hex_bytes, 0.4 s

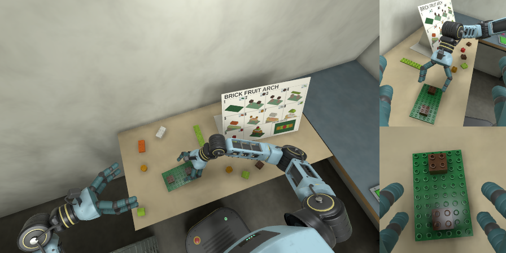R -40 844 206, -59 78 -21, -34 0 94, 80, tips 19 -48 131, 19 48 131, -19 47 131, -19 -48 131. L -215 577 91, 79 27 54, 60 -20 -78, 112, tips 19 66 131, 19 -66 131, -19 -66 131, -19 66 131. Base. Camera 1708, -2 89 45, 100 3 0

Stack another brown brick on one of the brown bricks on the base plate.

9367FF6868008008004938008008008008008008008008008008008009D085C77C800800800000800800800800800800800800800800800800800800800
